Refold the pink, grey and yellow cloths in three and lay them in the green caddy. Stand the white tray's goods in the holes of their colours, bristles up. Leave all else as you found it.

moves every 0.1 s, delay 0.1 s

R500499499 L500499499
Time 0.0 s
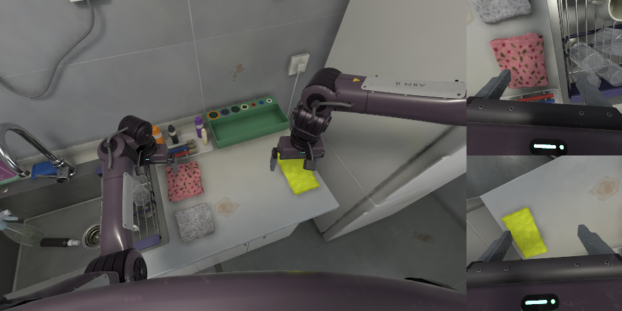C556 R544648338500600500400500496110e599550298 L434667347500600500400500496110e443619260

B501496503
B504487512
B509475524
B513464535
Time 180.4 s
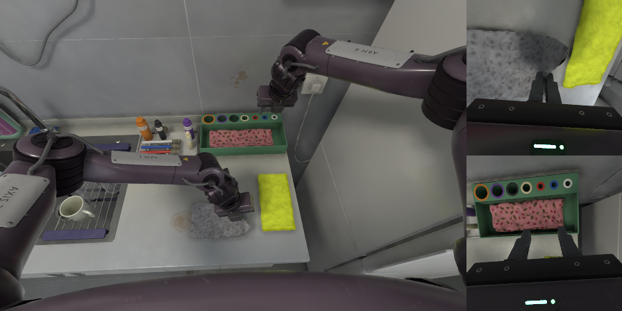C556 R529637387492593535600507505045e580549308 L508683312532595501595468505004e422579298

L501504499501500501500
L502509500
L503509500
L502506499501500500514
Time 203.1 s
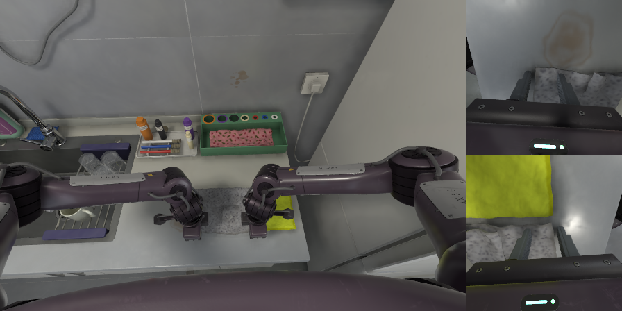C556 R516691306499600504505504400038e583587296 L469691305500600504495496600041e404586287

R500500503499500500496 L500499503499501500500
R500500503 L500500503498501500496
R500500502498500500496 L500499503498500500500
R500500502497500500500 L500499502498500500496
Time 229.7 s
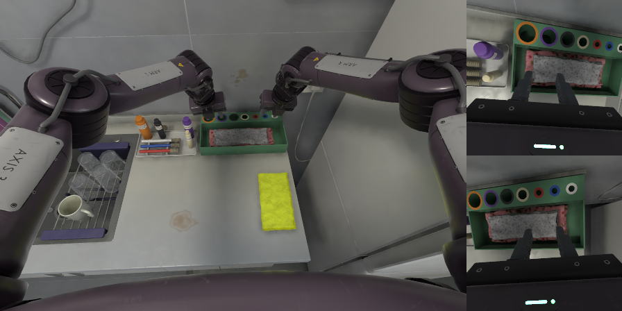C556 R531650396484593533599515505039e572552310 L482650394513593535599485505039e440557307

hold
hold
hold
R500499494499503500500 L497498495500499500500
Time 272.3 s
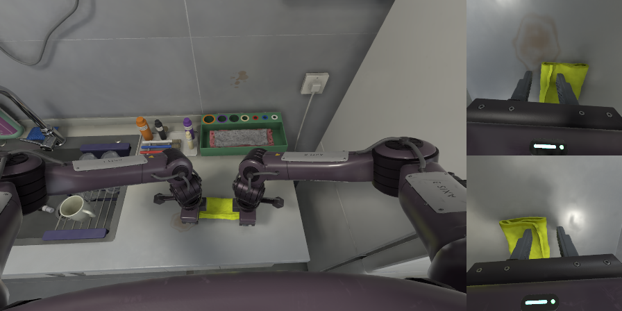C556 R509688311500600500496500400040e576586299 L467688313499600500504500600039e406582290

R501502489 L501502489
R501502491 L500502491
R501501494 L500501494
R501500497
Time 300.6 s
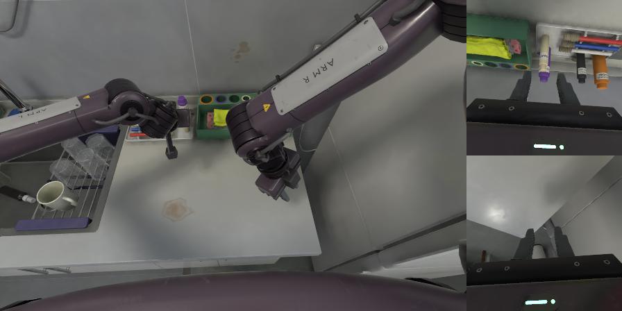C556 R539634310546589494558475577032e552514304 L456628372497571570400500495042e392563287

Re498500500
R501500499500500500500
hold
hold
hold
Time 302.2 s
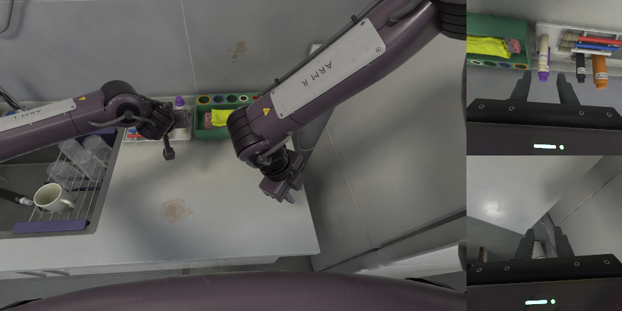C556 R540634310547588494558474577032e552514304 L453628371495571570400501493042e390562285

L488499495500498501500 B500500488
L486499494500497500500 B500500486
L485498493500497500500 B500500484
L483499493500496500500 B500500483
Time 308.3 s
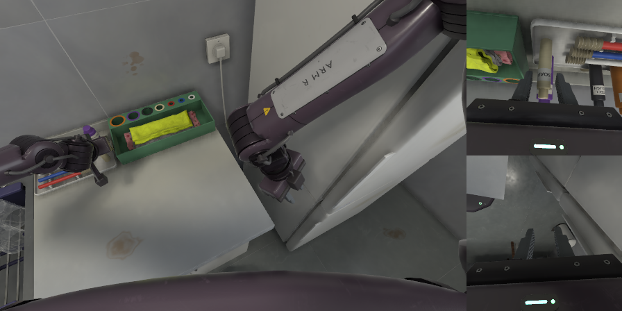C556 R540634310547588494558474577032e552514304 L389646358468571563411500455038e372561256

L501499499501500500493
hold
L501499498500500500493
hold
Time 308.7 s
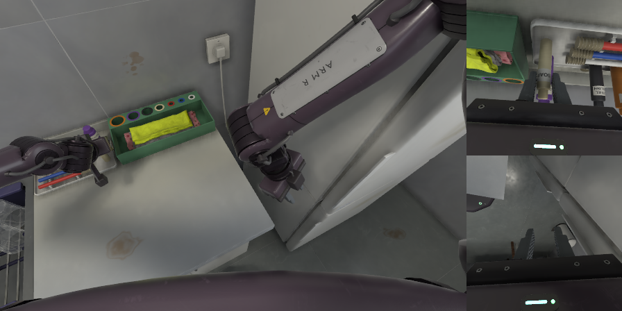C556 R540634310547588494558474577032e552514304 L389646358468571563411500455021e371561255

L501498499500500500493
hold
hold
hold
L501490499
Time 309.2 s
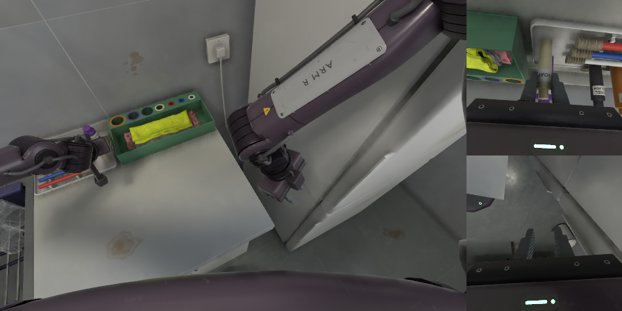C556 R540634310547588494558474577032e552514304 L389646358468571563411500455021e371561255

L501480499
L501472499500501500500
L503468500
L512465507500502500500
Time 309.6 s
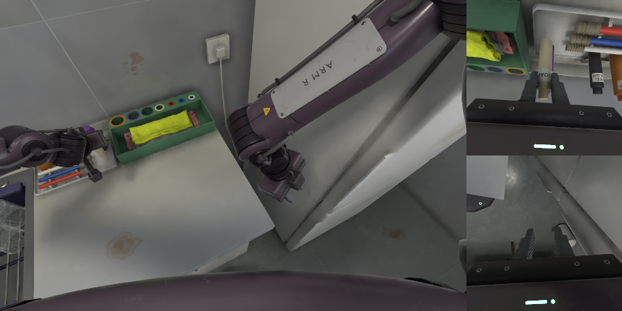C556 R540634310547588494558474577032e552514304 L390634359469571564410500456021e370558253

L520465514500504500500e504493515
L526475520500505500500e507496523
L528486525500505501500
L529494529500505501500
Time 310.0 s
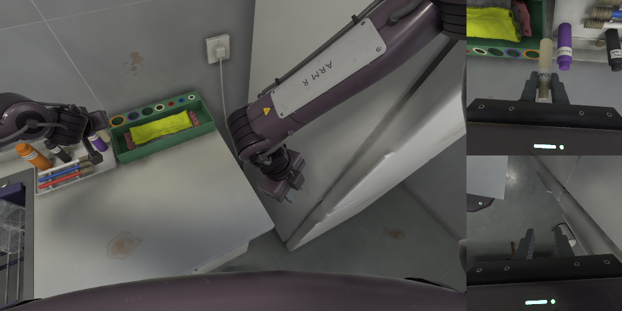C556 R540635310547588494558474577032e552514304 L399625367473571566407500462021e373557261

L529495532500505500500
L529496535500505500500
L529497536500505500500
L528498536501505500500
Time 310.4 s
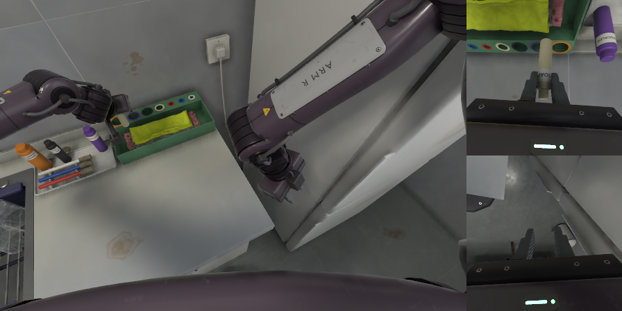C556 R540634310547588494558474578032e552514304 L414624385479571567404500471021e381560275

L527498536501504500500e525502532
L525501536501504500500
L523502537500505500500
L520505532500505500500
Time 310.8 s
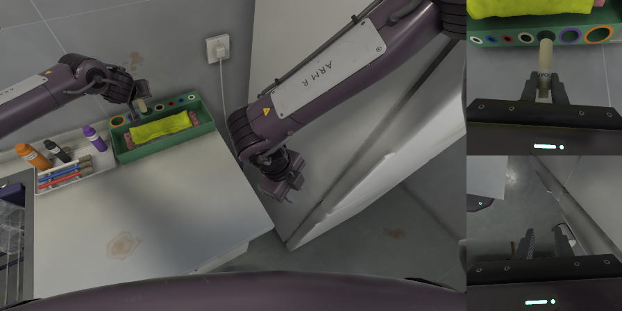C556 R540634310547588494558474578032e552514304 L423625399483571568403500476021e393561288

L517506527501504500500
L512510518
L507511510500501500500
L504507504
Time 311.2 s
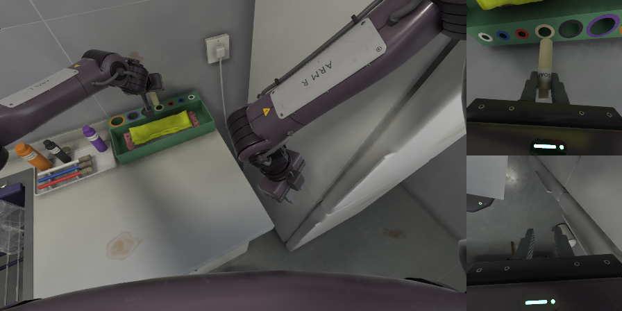C556 R539634309547588494558474578032e552514303 L428629408486571569402500480021e401564294

hold
hold
hold
hold
hold
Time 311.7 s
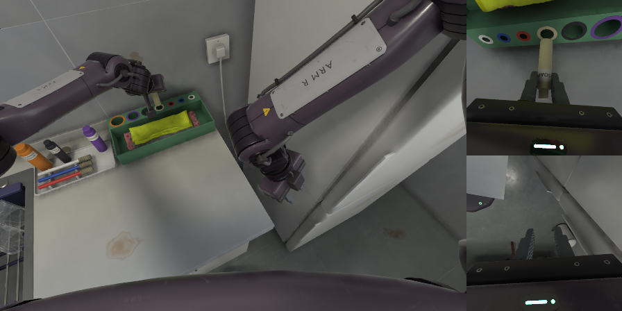C556 R540634310547588494558474577032e552514303 L429630409486571569402500480021e402564295

L500501498
L501503497
L501504498
L501504498
L501505498
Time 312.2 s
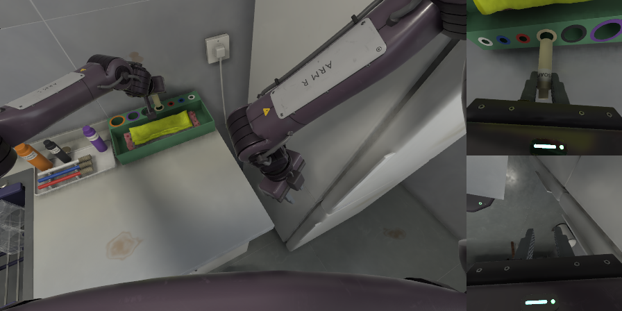C556 R540634310547588494558474577032e552514303 L429632409486571569402500480021e402565294

L501504499
L501504499
L501504498
L501504498e505501503
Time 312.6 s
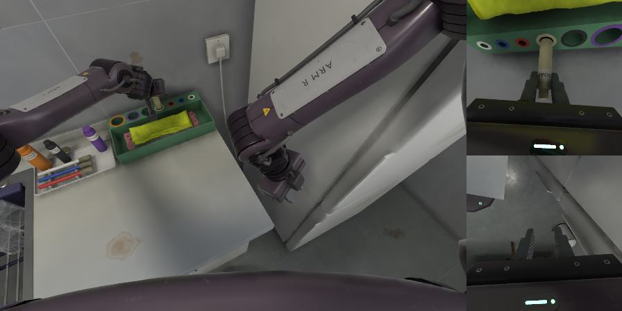C556 R540634309547588494558474577032e552514303 L429634409486571569402500480021e403566294

L501504499e505500503
L501504499e505501503
L501504499
L501504499
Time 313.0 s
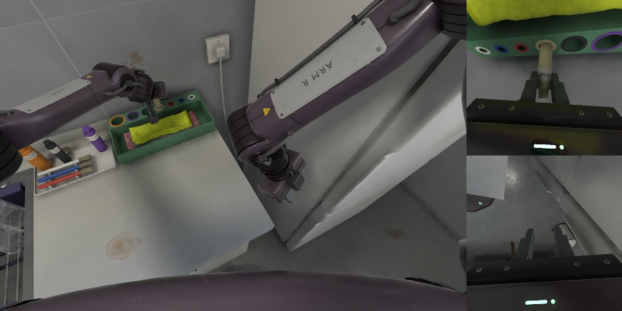C556 R540634309547588494558474577032e552514303 L429637409486571569402500480021e403566295

L501504498
L501504498
L501504499
L501504499
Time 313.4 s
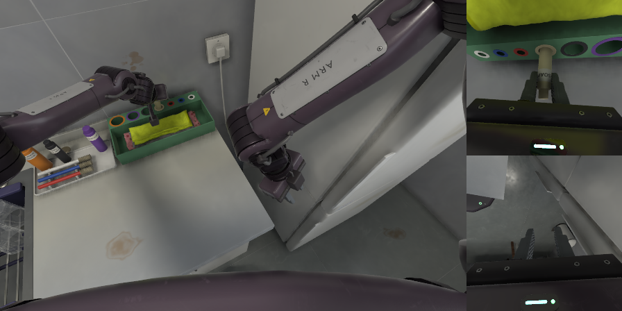C556 R540634309547588494558474577032e552514303 L429639409486571569402500480021e404567295

L501504498
L500505498
L500505498
L501504499
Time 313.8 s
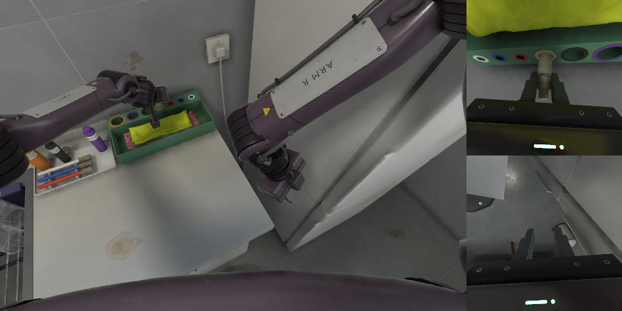C556 R540634309547588494558474577032e552514303 L429642409486571569402500480021e404568295

L501503499
L501504499
L501504498
L501504498
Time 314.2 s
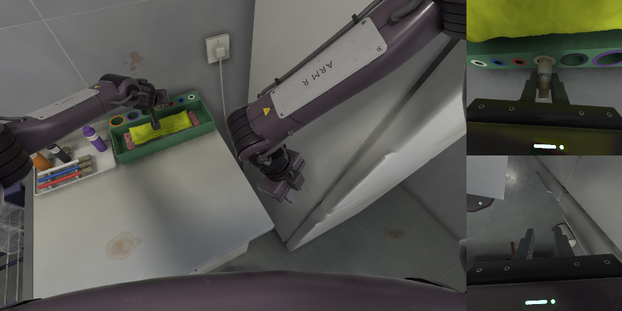C556 R540634309547588494558474577032e552514303 L429644409486571569402500480021e405569295

L501505498
L501505499
L501503499
hold
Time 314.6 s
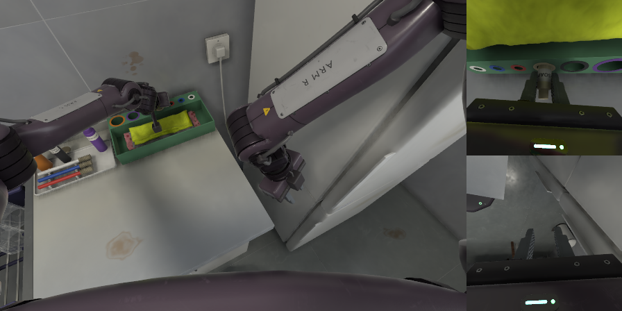C556 R539634310547588494558474577032e552514304 L429646409486571569402500480021e406570295

hold
L501502498500500500512
hold
hold
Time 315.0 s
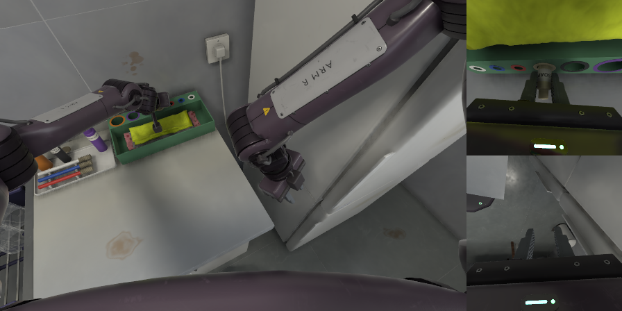C556 R539634310547588494558474577032e552514304 L429646409486570570402500480025e406571295

hold
hold
hold
hold
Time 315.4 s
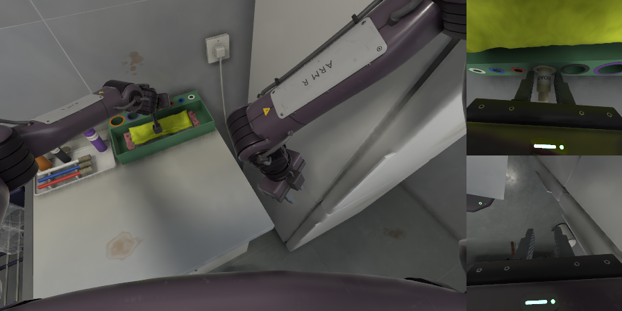C556 R540634309547588494558474578032e552514303 L429647409486570570402500480033e406571295

hold
L503491494
L505483487500500500503
L504477481
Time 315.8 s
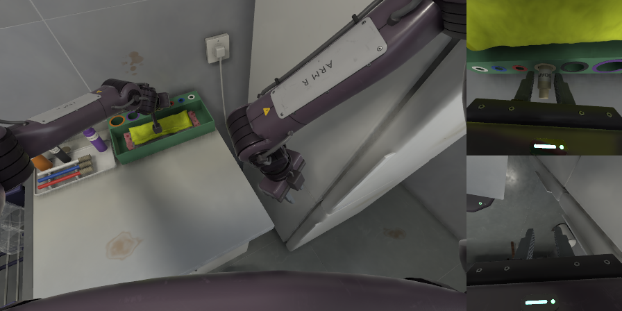C556 R539634309547588494558475578032e552514303 L430643406486570570402500480033e403569293

L502476477500500500505e482488491
L496477472500498500500
L489478468500496500506
L481482465499494500500
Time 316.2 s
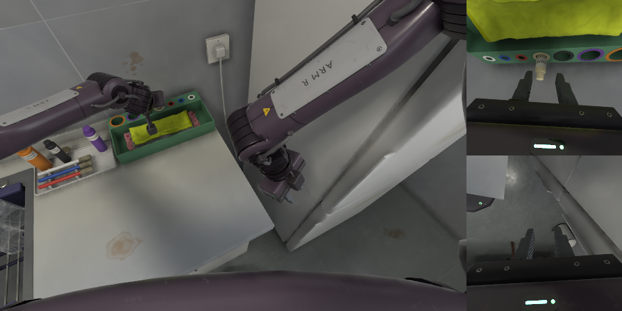C556 R540634310547588494558474577032e552514304 L427632393483570569403500476040e392565287

L474485464499494500500
L470491465499494500500
L468495468500493500500e481492477
L467497470500493501500
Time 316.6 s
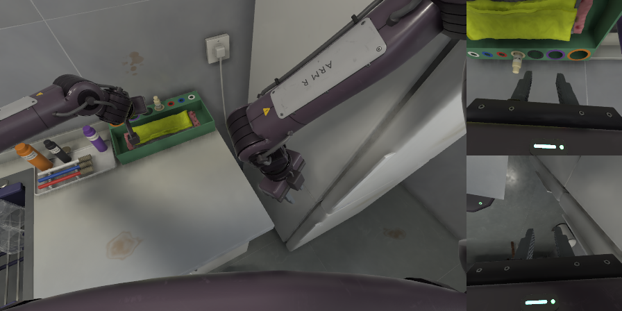C556 R540634310547588494558474577032e552514304 L413629378477571567406500467040e381562275

L467497471500493501500
L466498470500493500500
L464498471500493500503
L463498472500493500500
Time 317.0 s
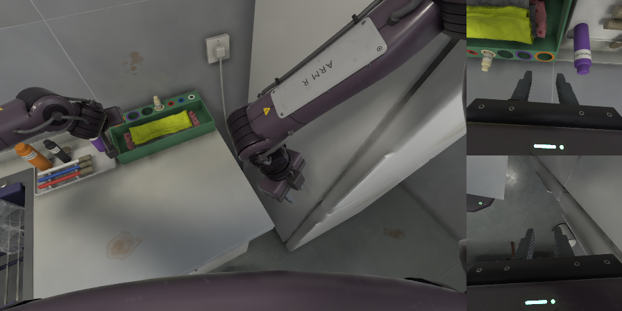C556 R540634310547588494558474577032e552514304 L397628366470571564410500457040e374559262

L463499474499494500500
L463499477500494500500
L463501480500493500503
L462506482500493500500
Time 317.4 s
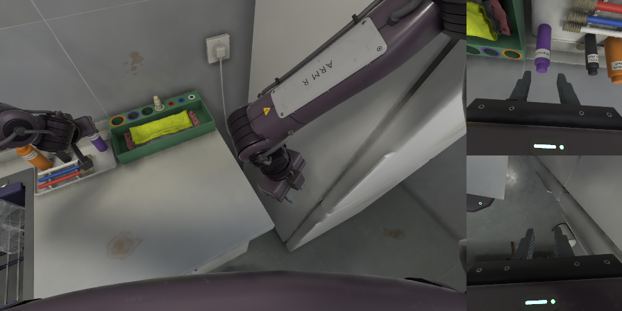C556 R540634310547588494558474577032e552514304 L382629357464571561414500449043e369556250

L461509484500493500500
L463512486500493500500
L467512490500494501500
L475510492500495501500
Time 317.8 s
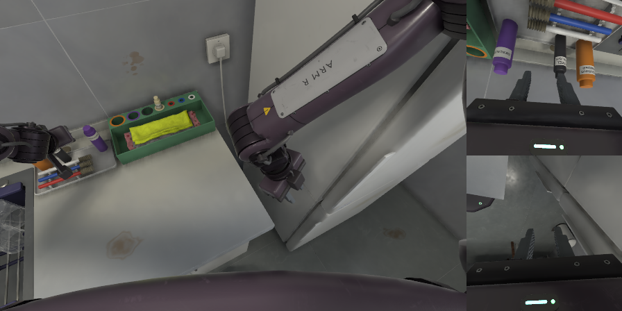C556 R540634310547588494558474577032e552514304 L364635352457571556420500440043e368555245

L482507494500496500500
L490503496
L497500498
hold
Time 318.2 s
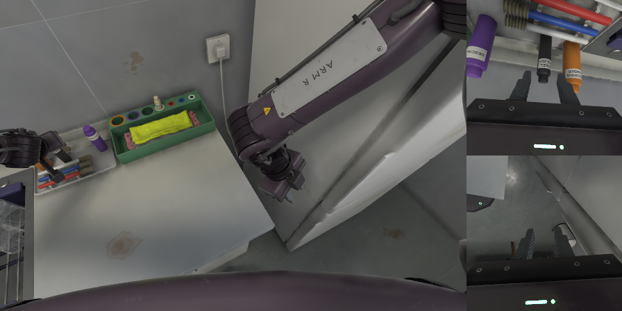C556 R540634310547588494558474577032e552514304 L360636351456571555422500438043e368555244

hold
L500502502
L498505505
L495509507
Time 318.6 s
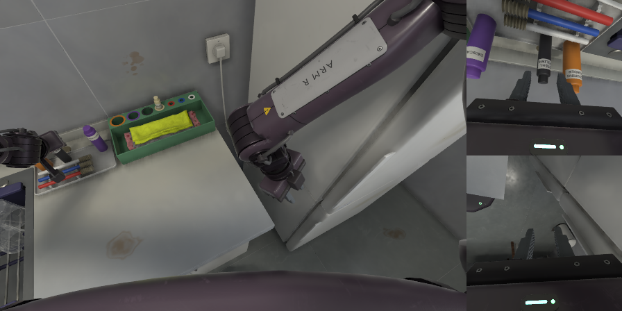C556 R540634310547588494558474577032e552514304 L358638353456571555422500438043e368556245

L494511508500500500497e502503513
L494511509
L494510509
L495510506
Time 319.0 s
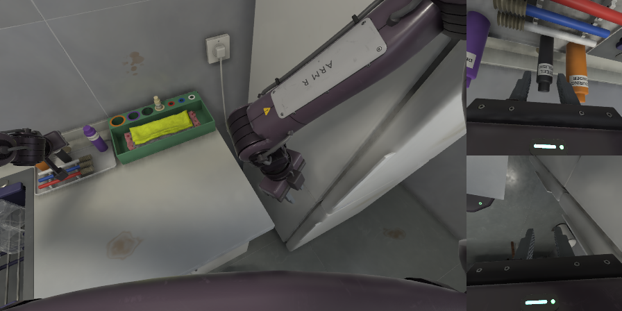C556 R540634310547588494558474577032e552514304 L356643356456571555422500438040e370558250

L497506505501500501500
L499502502
hold
hold
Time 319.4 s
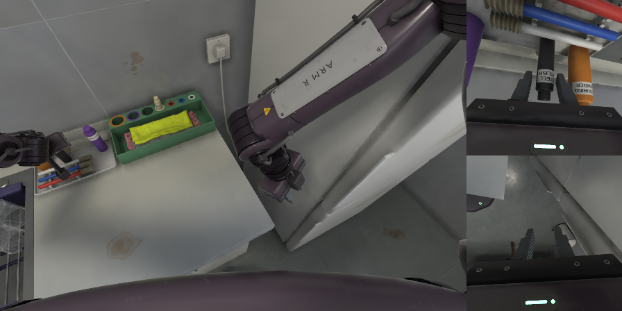C556 R540634310547588494558474577032e552514304 L355645358456570555422500438040e370559252

L501498499500500500493
hold
hold
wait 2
L501499499500500500493
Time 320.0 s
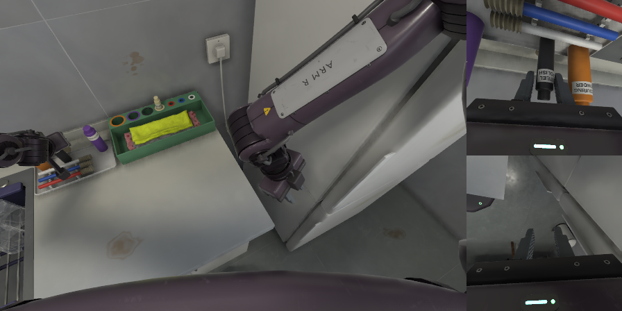C556 R540634310547588494558474577032e552514304 L355645358456570555422500438033e370559252

hold
L501498499500500500493
hold
hold
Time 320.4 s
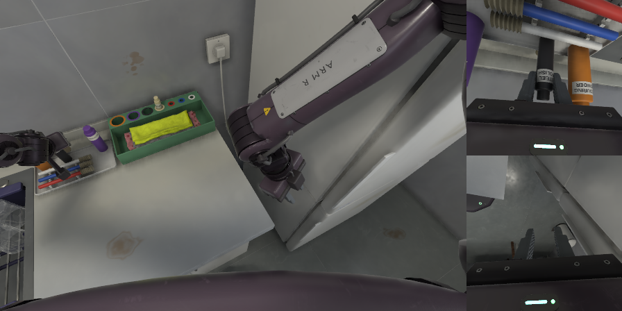C556 R540634310547588494558474577032e552514304 L355645358456571555422500438026e370559252

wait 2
L501490499
L501480498
L502471498
L502464499
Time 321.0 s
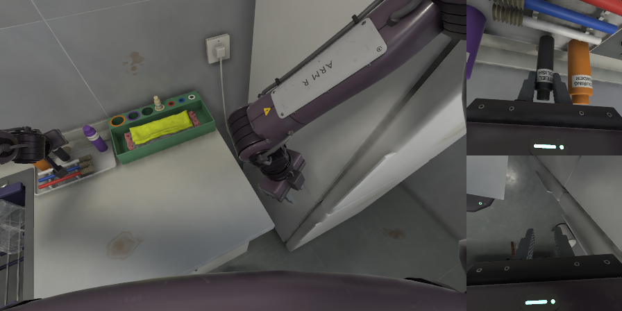C556 R540634310547588494558474578032e552514304 L355638358456571556422500438026e369557249

L506458502500502500500
L510454505500504500500
L516458509500504500500
L522465513500505500500
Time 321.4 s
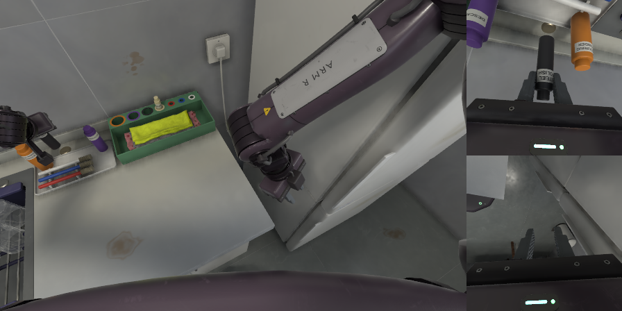C556 R540634310547588494558474577032e552514304 L358621359458570557419500441026e369554247

L529476519500507500500
L534485523500508500500
L538491526500508501500e509500529
L541493528500508501500
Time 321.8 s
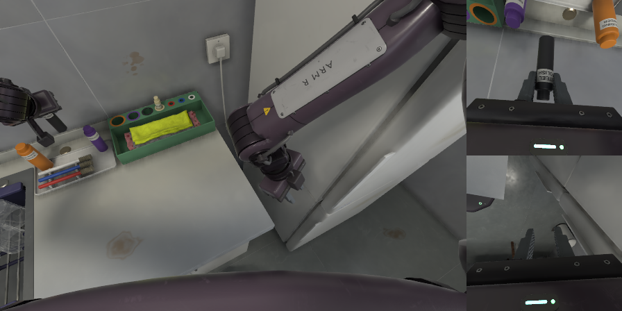C556 R540634310547588494558474577032e552514304 L371612368465571561413500450026e371554256

L541496528501509500500
L539502527500509500500
L537506527500509500500
L537508527500509500500
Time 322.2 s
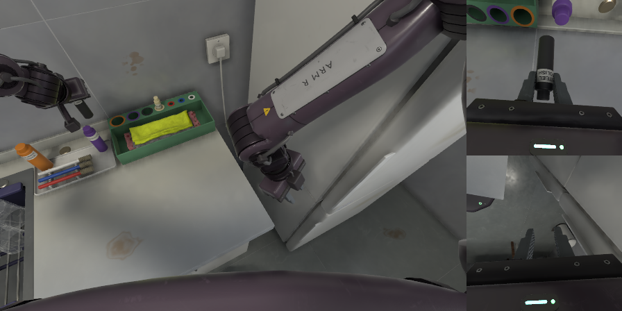C556 R540634310547588494558474578032e552514304 L388613381473571565407499462026e376556268

L537509527501509500500
L537511527501509500500e518505527
L537513526500508500500e520504528
L537513525500508500500
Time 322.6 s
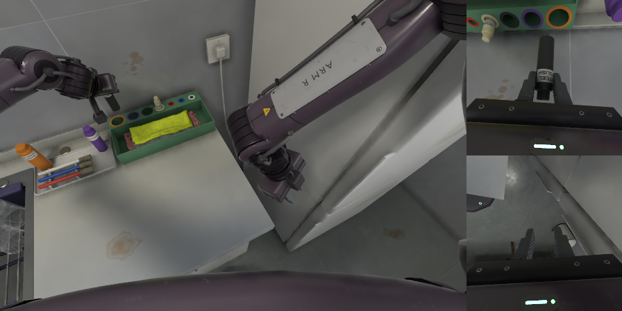C556 R540634310547588494558474578032e552514304 L406619395483571569403500476026e384558279

L533514521500507500500
L527516516501506500500
L517517510501504500500
L509516504
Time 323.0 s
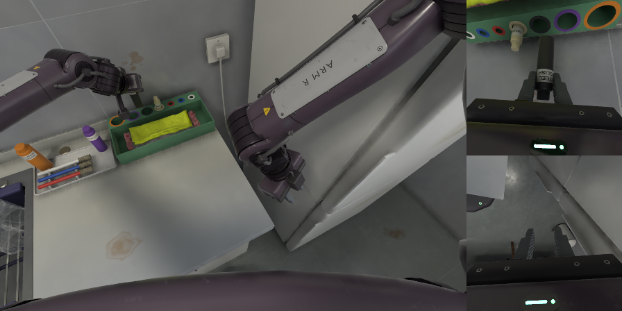C556 R540634309547588494558474577032e552514303 L418626403489571570401500485026e391562287

L504508501
L502502499
hold
hold
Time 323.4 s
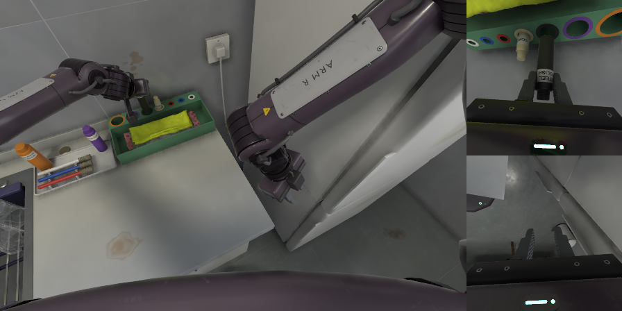C556 R540634310547588494558474578032e552514303 L419629404490570570401500485026e392563287

hold
L501500498
L501502498
L501504498
L501504498
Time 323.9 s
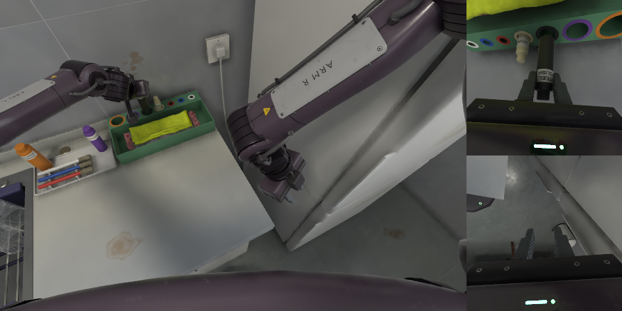C556 R540634310547588494558474577032e552514303 L419631403489570570401500485026e392564287

L501504498
L501504499
L501504499
L501504499
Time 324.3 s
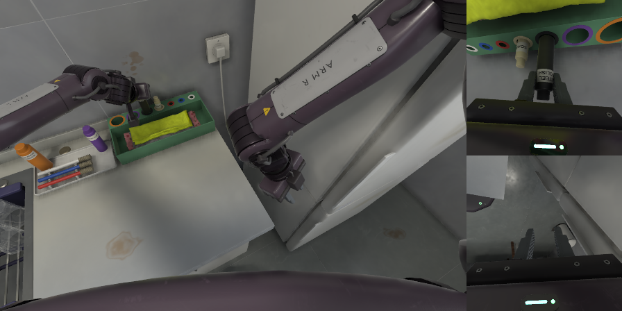C556 R540634310547588494558474577032e552514303 L419633403489570570401500485026e393565287

L501504498
L501504498
L501504499
L501504499
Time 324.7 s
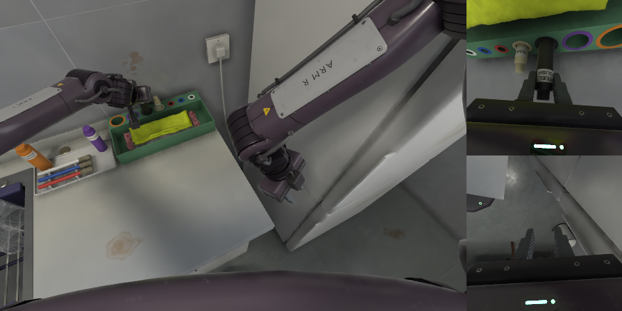C556 R540634310547588494558474577032e552514303 L419635403489570570401500485026e393566287

L501504499
L501504499
L501505498
L501505498e505501504
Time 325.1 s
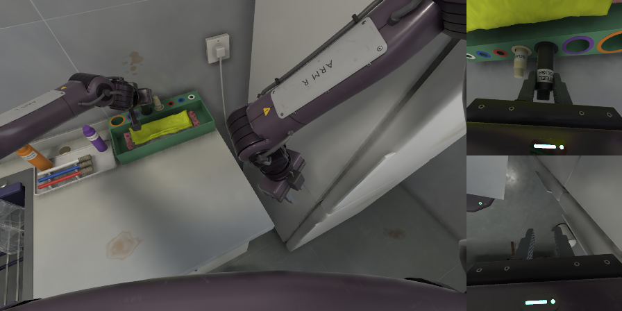C556 R540634310547588494558474577032e552514303 L418638403489570570401500485026e394567287

L501504499e505500504
L501503499e505501504
L501505498
L501504498
